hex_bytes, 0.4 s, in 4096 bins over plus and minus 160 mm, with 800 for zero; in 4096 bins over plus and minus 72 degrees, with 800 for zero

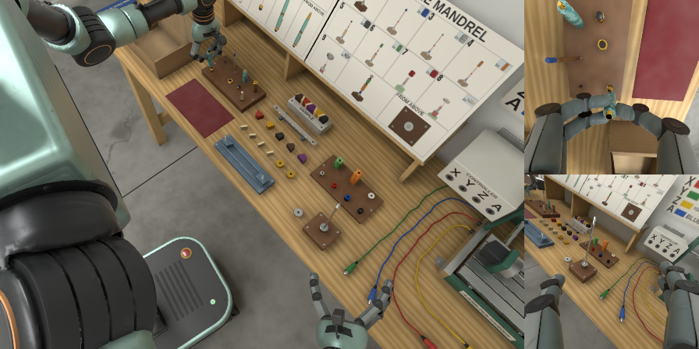R 208 732 116, 34 36 87, 90 -39 -19, 126, tips 0 -75 146, 12 74 147, -12 74 147. L -133 843 823, 0 100 0, -73 0 -68, 5, tips 0 12 129, 12 -10 131, -12 -10 130. Base. Camera 927, 4 90 44, 100 -4 0

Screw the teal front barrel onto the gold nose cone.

8008008008008008000008008008008008008008008008008167EB84E8457EC577FFF800800800800800800800800800800800800
